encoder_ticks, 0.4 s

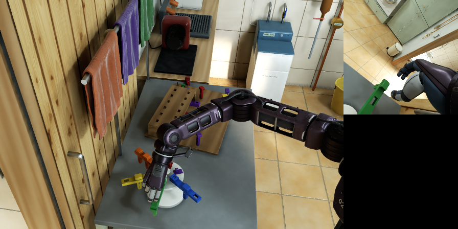R joints 82 59 -89 74 109 -53 -59, 574 -313 183, 16 -13 -98, 49 87 -4, 36, tips 12 15 104, 20 63 105, 5 64 105, -8 34 55, -18 32 50. Torso joints 750. Base. Camera 738 351 1093, -23 -73 -65, -96 29 2
2981,2725,1037,2887,3293,1448,1380,36,12,15,104,20,63,105,5,64,105,-8,34,55,-18,32,50,750,0,0,2048

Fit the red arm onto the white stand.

2983,2725,1039,2886,3294,1444,1379,36,12,16,104,20,63,105,5,64,105,-8,34,55,-18,32,49,750,0,-1,2047
